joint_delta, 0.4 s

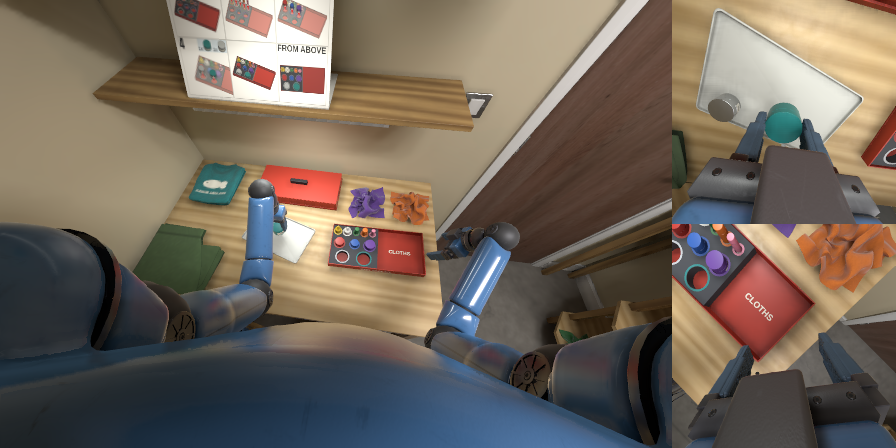R joints 26 6 105 26 -105 -73, 480 -308 128, 25 34 -91, 82 -57 0, 94. L joints 11 12 92 0 -104 -11, 503 300 83, 0 0 -100, 0 -100 0, 49. Torso joints 747. Base. Camera 97 10 856, 50 7 -86, 14 -99 0

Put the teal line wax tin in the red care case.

R500500501500500500500 L391466551501481609496 B500500500
